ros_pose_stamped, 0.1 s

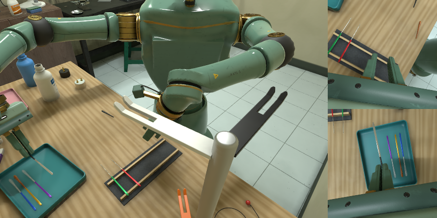R 658 -432 95, 22 34 -91, 85 -52 1, 3. L 576 -115 93, -18 -41 -89, -92 40 0, 25. Camera 984 -58 534, -76 -3 -65, -4 100 0
right_pose: {position: {x: 0.6578, y: -0.4317, z: 0.0949}, orientation: {x: -0.853, y: -0.479, z: -0.183, w: 0.095}}
right_gripper: {position: 0.0026}
left_pose: {position: {x: 0.5758, y: -0.1150, z: 0.0930}, orientation: {x: 0.534, y: -0.813, z: 0.126, w: 0.195}}
left_gripper: {position: 0.0245}

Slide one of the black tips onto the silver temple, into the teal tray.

right_pose: {position: {x: 0.6612, y: -0.4407, z: 0.0943}, orientation: {x: -0.858, y: -0.471, z: -0.177, w: 0.099}}
right_gripper: {position: 0.0000}
left_pose: {position: {x: 0.5758, y: -0.1148, z: 0.0921}, orientation: {x: 0.534, y: -0.813, z: 0.125, w: 0.195}}
